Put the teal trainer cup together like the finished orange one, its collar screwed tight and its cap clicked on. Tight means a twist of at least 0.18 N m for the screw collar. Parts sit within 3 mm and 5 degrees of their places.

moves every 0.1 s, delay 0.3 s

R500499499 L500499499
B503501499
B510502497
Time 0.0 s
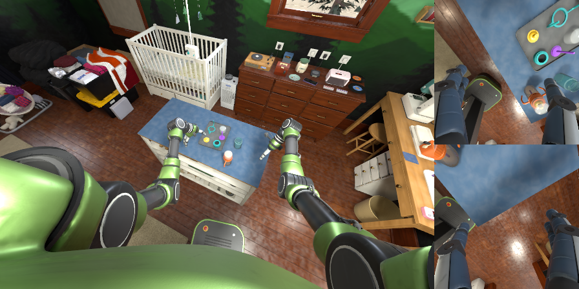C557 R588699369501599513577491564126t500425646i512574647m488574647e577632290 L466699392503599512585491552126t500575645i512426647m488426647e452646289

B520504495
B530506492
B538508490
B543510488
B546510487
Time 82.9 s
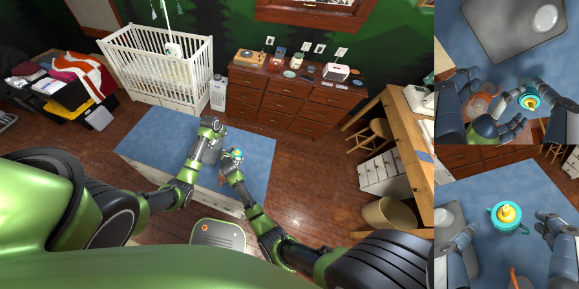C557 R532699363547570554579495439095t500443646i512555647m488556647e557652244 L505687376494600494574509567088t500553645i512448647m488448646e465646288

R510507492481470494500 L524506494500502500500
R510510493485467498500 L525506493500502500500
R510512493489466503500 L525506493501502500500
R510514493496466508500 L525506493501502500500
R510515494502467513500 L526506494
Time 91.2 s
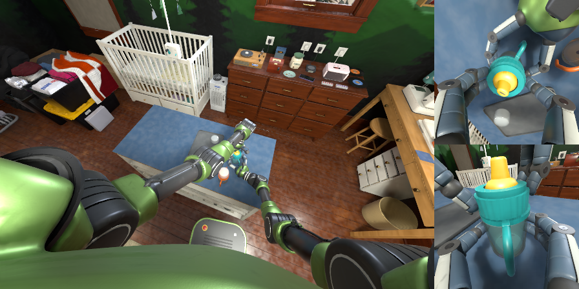C557 R536719369473518595596501527057t500462645i512536646m488537646e563649258 L536705369507600506426509433055t500537644i512463647m488464646e495621311

L499497499t500501500i500499500m500499500
Lt500502500i500498500m500498500
L499497498500495500500t500503500i500497500m500497500
L499497498500489500500t500506500i500494500m500494500
L499497499500477500500t500515501i500486500m500486500
L499497499500466499500t500513501i500488500
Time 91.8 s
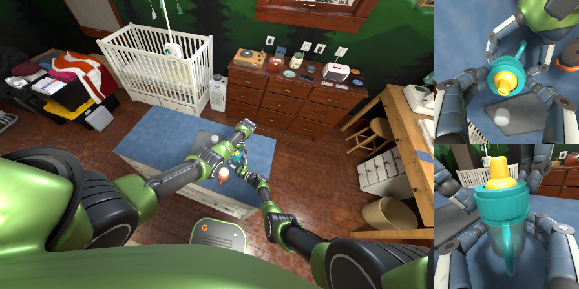C557 R536719368473518595596501527057t500462645i512535646m488537646e563649258 L536705369507600506426509433061t500539645i512461647m488462647e495621311

L499495499500455499500
L499492498500449499500t500502500
L499488498500446500500
L499484498499444500500
L499479499499444499500
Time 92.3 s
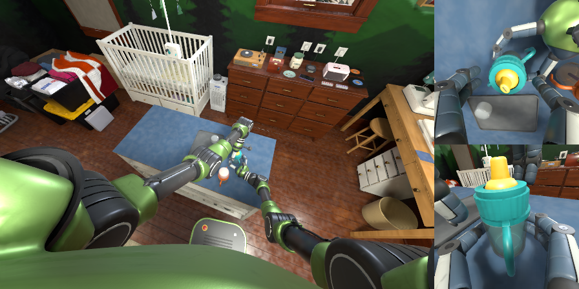C557 R536719368473518595596501528057t500462645i512535646m488537646e563649258 L536704369505599509454510412087t500553646i512448647m488449647e493622312

L498474499500446499500
L494472502501449498500
L489472508502453497500
L480478518505458494500
L470487529508462492500
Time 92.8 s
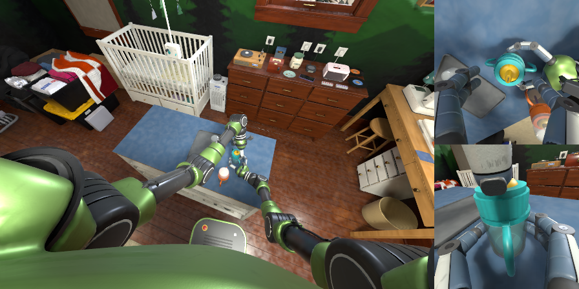C557 R536719368473518595596501528057t500462645i512535646m488537646e563649258 L536696369496599510539510408088t500553646i512448647m488448647e486629307

L461499538512466490500
L456509544514469490500
L455519545515472490500
L456527545515473491500
L458535543515475491500
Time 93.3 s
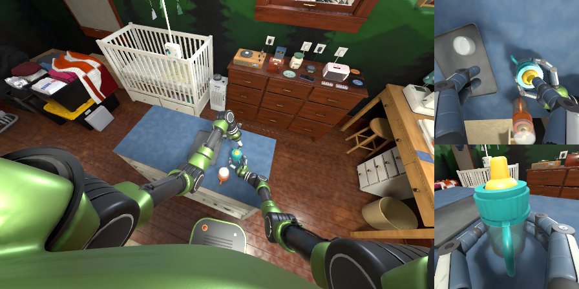C557 R537719368473518595596501528057t500462645i512535646m488537646e563649258 L525690380499598518584511447088t500553646i512448647m488448647e475637302

L461539541514476492500
L465542536513478492500
L469540532512481493500
Rt500531492i500475493m500474494 L475533524510485495500
L482523516507490497500
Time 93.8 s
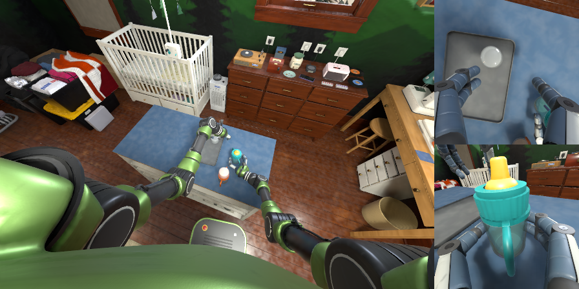C557 R537719369473518595596500528057t500462645i512535646m488537646e563649258 L508702399501593537599505484088t500553646i512448647m488448647e466641299

L491513508504494499500
hold
hold
hold
hold
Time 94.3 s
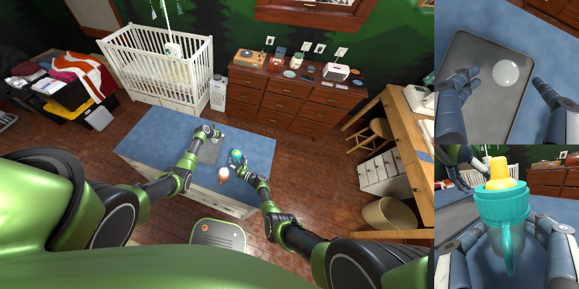C557 R537719368473518595596500528057t500462645i512535646m488537646e563649258 L500714408499589546600499502088t500553646i512448647m488448647e463640300

hold
hold
hold
L501499499
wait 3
L500503500t500496500i500503500m500504500
L499507501t500495500i500504500m500505500
L499514502t500495500i500504500
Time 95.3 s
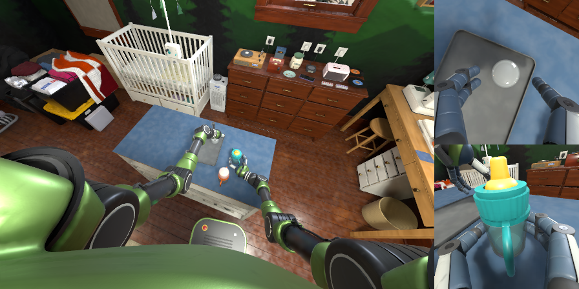C557 R537719368473518595596501528057t500462645i512535646m488537646e563649258 L500714408499588547600500503088t500553646i512448647m488448647e464640301

L499519504501500500500t500495500i500504500m500505500
L500521505t500495500i500504500m500505500
L500520504t500495500i500505500m500505500
L500515503t500495500i500505500m500505500
L499511501t500495500i500505500m500505500
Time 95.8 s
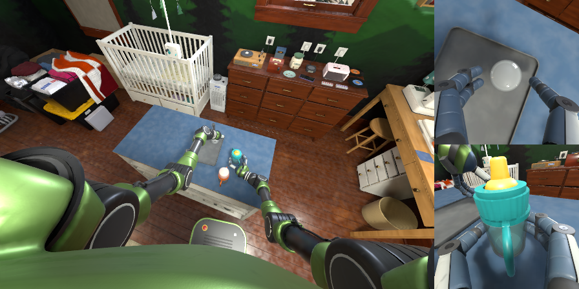C557 R537719368473518595596501528057t500462645i512535646m488537646e563649258 L500719410499588547600500503077t500547646i512452647m488454647e464638303

L499506500t500495500i500505500m500505500
Lt500495500i500505500m500505500
Lt500495500i500505500m500505500
Lt500500499i500505500m500501500
Lt500501500i500505500
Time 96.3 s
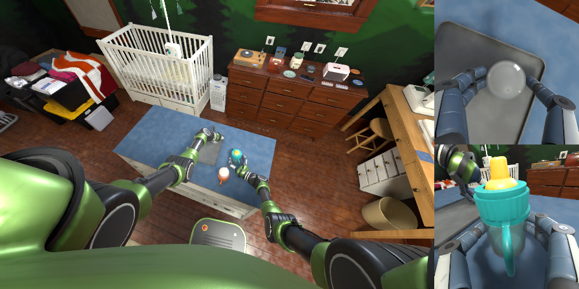C557 R537719368473518595596501528057t500462645i512535646m488537646e563649258 L500725411499588548600500503063t500540646i512459647m488461647e465634310

Lt500494499i500504499m500504499
Lt500482497i500510498m500512498
Lt500472493i500517496m500520496
Lt500472492i500521496m500522496
Lt500473492i500523495m500524495
L500496499m500524495
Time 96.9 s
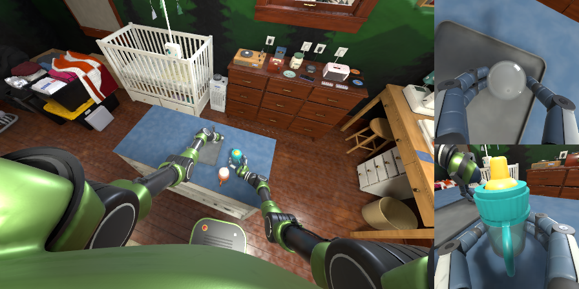C557 R537719368473518595596501528057t500462645i512535646m488537646e563649258 L500725411499588547600500503058t500538645i512463647m488462646e465634310

L501491499t500475493
L504482497500501500500
L507471492500502500500
L512460485500504500500
L518452476500506500500
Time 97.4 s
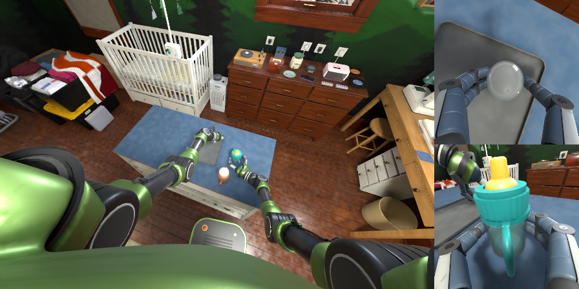C557 R537719368473518595596501528057t500462645i512535646m488537646e563649258 L500725411499588547600500503051t500533644i512465646m488464646e465634310

L524447468500508500500
L529447463500509500500
L532450460500509500500
L534454457500509500500
L536461455500509500500
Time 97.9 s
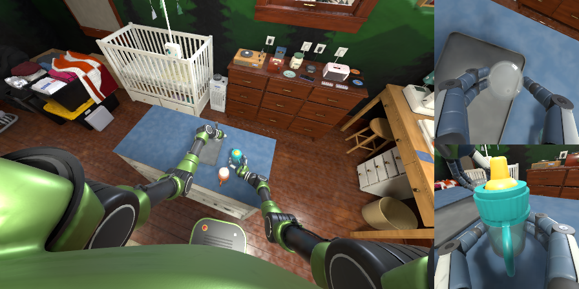C557 R537719368473518595596501528057t500462645i512535646m488537646e563649258 L506708405502588547600500496051t500533644i512465646m488464646e464642297

L538468453500508500500
L540477452500507500500
L540487451500506500500
L536498455499505499500
L530508463499504499500
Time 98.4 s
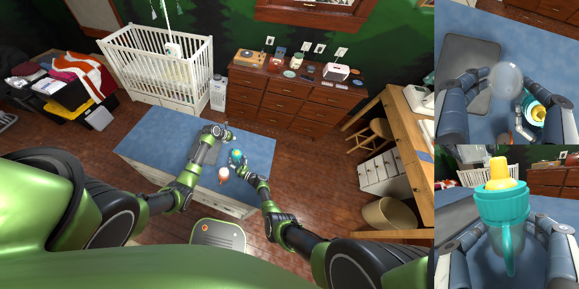C557 R537719369473518595596501528057t500462645i512535646m488537646e563649258 L518691389507588547599500485051t500533644i512465646m488464646e465647284

L521516474
L513521484
L506521492
L502517496
L500511499
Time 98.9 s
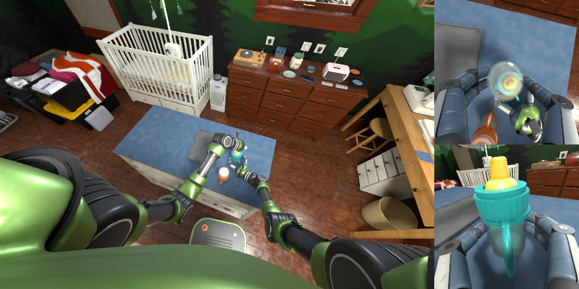C557 R537719369473518595596501528057t500462645i512535646m488537646e563649259 L535689370511588546597500477051t500533644i512465646m488464646e465649276

hold
hold
hold
hold
hold
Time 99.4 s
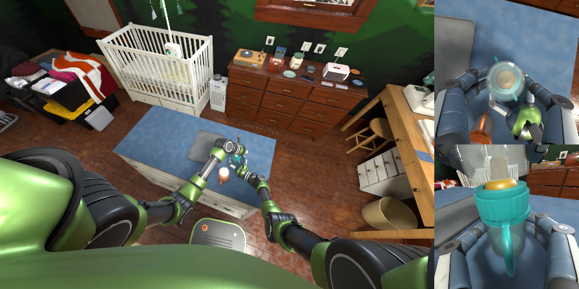C557 R537719369473518595596501528057t500462645i512535646m488537646e563649259 L536696368512588546597499477053t500534644i512464646m488464646e465650275

hold
L500499499500500501500
L500500499500500502500
L500501499499500502500
L500503498499500502500
L500504499
L500505499
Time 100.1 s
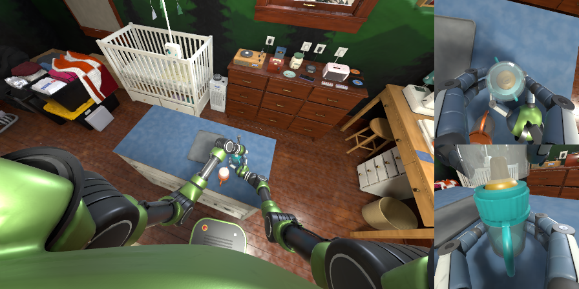C557 R537719369473518595596501528057t500462645i512535646m488537646e563649259 L536696369511588546597500477056t500536644i512463646m488462647e465649275

L500505499
L500506499
L500506498
L499508498
L499510498
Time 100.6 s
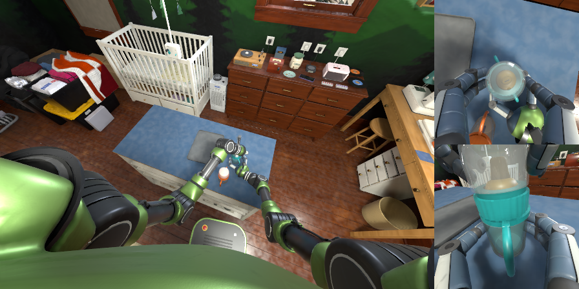C557 R537719369473518595596501528057t500462645i512535646m488537646e563649259 L536698369509589545597501477056t500536644i512463647m488462647e466649275

L499511498
L499512498
L498512498
hold
hold
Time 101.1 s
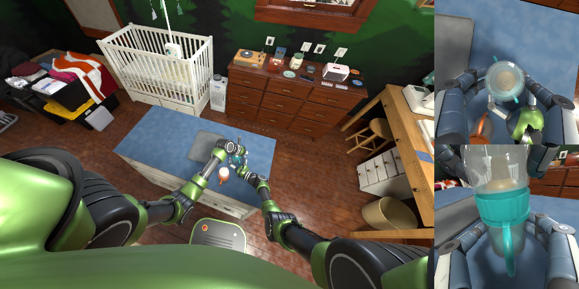C557 R537719369473518595596501528057t500462645i512536646m488537646e563649260 L537699369511588545597500477056t500535644i512462647m488461646e466649276

hold
L498505498
L498500498
L499499498
L500500497
hold
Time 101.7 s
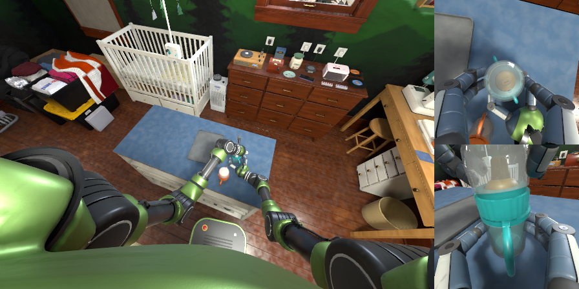C557 R537719369473518595596501528057t500462645i512536646m488537646e563649260 L537699369511588545597500477056t500534644i512461647m488461646e466649276

L501501497
L500504498
L500507498
L499509499
L499509499
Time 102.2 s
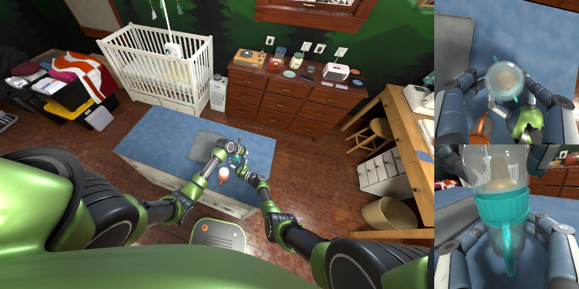C557 R537719369473518595596501528057t500462645i512535646m488537646e563649259 L537698369510589545597501477056t500535644i512462647m488461646e466649276

hold
L498508499
hold
hold
L499505499
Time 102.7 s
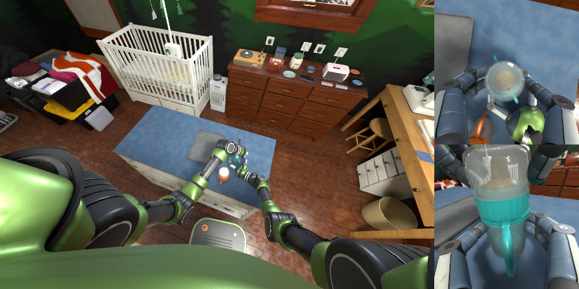C557 R537719369473518595596501528057t500462645i512536646m488537646e563649259 L537700369509589545597502477056t500535644i512462646m488461646e466649276

L499502499
L499499499
R499500499 L499497499
L499496499
R499501499 L499495499
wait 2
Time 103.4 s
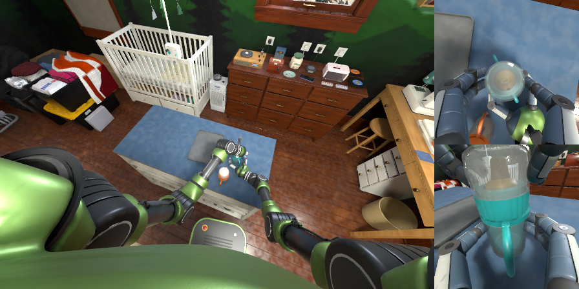C557 R537719369473518595596501528057t500462645i512535646m488537646e563649259 L537700368509589545597502477056t500535644i512462647m488461646e466649276

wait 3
L500499499
R500502498
hold
hold
R500500498t500527494i500477494m500476494 Lt500475493i500521496m500522496
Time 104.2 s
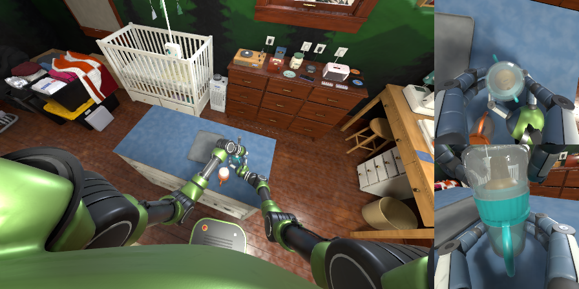C557 R536719369473517595596500528057t500462645i512535646m488537646e563649259 L537699368509589545597502477056t500535644i512462647m488461646e466649276

R500498498500501500500t500513498i500489498m500489498 L500497498t500488498i500510499m500510499
Rt500499500i500501500m500501500 L500496498t500501500i500499500m500499500
R500498497t500498500i500502500m500502500 L500496498t500502500i500498500m500498500
R500499494t500497500i500502500m500502500 L499495499t500503500i500497500m500498500
R502498489t500497500i500503500m500503500 L498492499t500503500i500497500m500497500
R505495479t500491500i500511500m500509500 L496484498t500511501i500491500m500491500
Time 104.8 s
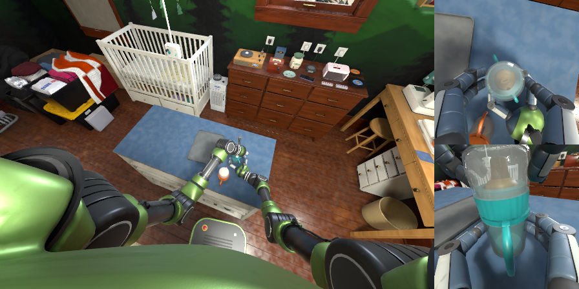C557 R537719369473517595596500527060t500461645i512537646m488538646e563649258 L537699368509589545597502477058t500536644i512461647m488460647e466649275

R508492468499500500500t500483500i500518500m500517500 L492475496t500518501i500484500m500483500
R510487460495500499500t500486500 L483466492t500516501i500487500m500487500
R511481457491500497500t500492500 L474461489t500510500
R510475459486500496500 L467461487
R509472464482500495500m500501500 L465465486
